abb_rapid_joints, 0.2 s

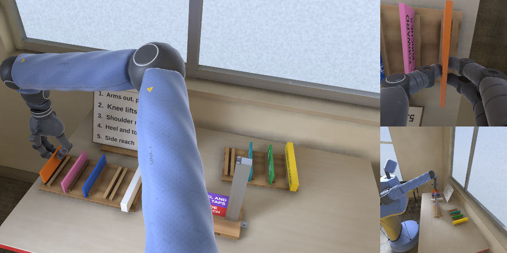R joints 110 -16 -108 76 -71 24 93, 686 360 86, 0 -1 -100, 1 100 -1, 2, tips 0 -12 176, 15 13 178, -15 13 177. Torso joints 517. Camera 20 -217 900, 75 13 -65, 20 -98 5
MoveAbsJ [109.8,-15.8,-108.4,76.5,-71.4,23.5,93.5], vmax, fine, tool0;
g_MoveTo 2.3;
Set_thumb [0.0,-12.0,176.0];
Set_index [15.2,12.7,177.9];
Set_middle [-15.2,12.9,177.4];
Set_torso [517.1];

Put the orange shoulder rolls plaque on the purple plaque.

MoveAbsJ [113.3,-12.4,-107.4,81.0,-71.6,25.5,89.5], vmax, fine, tool0;
g_MoveTo 0.0;
Set_thumb [0.0,5.7,167.5];
Set_index [15.2,-1.9,172.0];
Set_middle [-15.2,-0.3,172.4];
Set_torso [516.1];
